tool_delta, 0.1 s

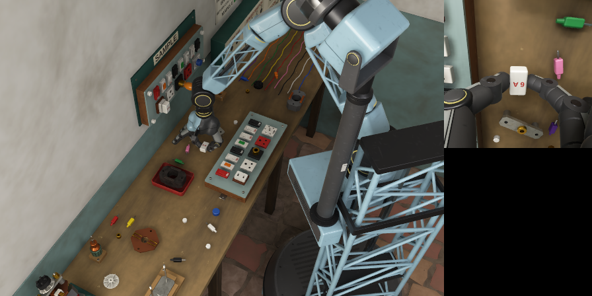R -55 1494 1249, 0 100 0, -91 0 41, 17, tips 0 -21 175, 30 110 169, 0 19 177, -30 109 170. Camera 2347, 1 77 64, 100 -1 0

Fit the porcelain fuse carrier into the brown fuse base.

R509476464500499478485t500521491i500492505m500467484r500498502
